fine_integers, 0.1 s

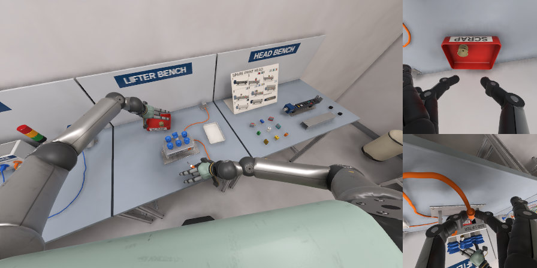R 421 -22 81, 44 53 -73, -63 76 18, 9, tips 0 -12 144, 23 82 144, 0 15 145, -23 79 145. L 780 204 147, 54 -9 -83, 16 99 0, 40, tips 0 30 145, 23 -102 129, 0 -28 146, -23 -98 134. Base. Camera 129 -12 755, 60 -9 -79, -15 -99 0
42125,-2180,8058,-7549,23332,5296,853,0,-1167,14383,2303,8155,14365,0,1456,14530,-2303,7905,14490,78047,20385,14750,2048,25509,-635,3992,0,2968,14477,2303,-10212,12924,0,-2794,14636,-2303,-9753,13358,0,0,0

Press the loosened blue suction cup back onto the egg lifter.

43852,-2728,8389,-4510,24154,4768,38,0,833,13284,2303,7555,14665,0,-1744,12730,-2303,7505,14590,78075,20396,14727,2045,25511,-636,3993,0,2978,14469,2303,-10143,13000,0,-2721,14626,-2303,-10216,12889,0,-10,-2
